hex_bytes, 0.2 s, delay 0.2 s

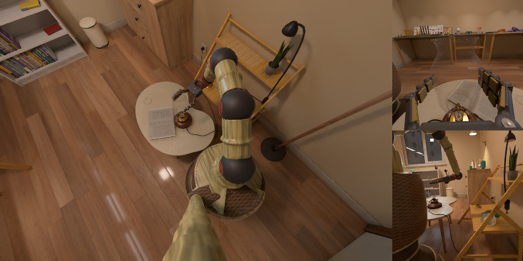R -114 823 522, -73 19 -66, -67 0 74, 109. Base. Camera 1181, 0 93 37, 100 0 0

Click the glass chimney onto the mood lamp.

6C980183C8008008003E1800800800
